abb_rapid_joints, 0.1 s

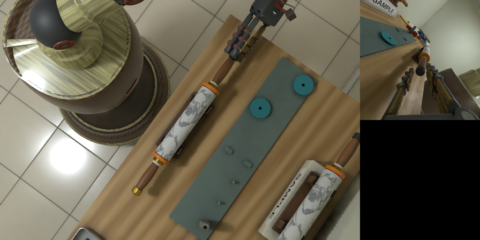R joints -53 59 15 77 -35 102 -70, 422 258 64, -3 -98 -21, -60 -15 79, 37. Torso joints 245. Base. Camera 467 -99 1352, -6 7 -100, 83 56 -1
MoveAbsJ [-52.9,58.6,14.9,76.9,-35.3,101.9,-70.3], vmax, fine, tool0;
g_MoveTo 36.9;
Set_torso [244.8];
Set_base [0.0,0.0,0.0];

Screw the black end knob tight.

MoveAbsJ [-52.8,59.4,13.8,77.2,-35.1,102.2,-98.1], vmax, fine, tool0;
Set_base [0.0,-0.1,0.0];
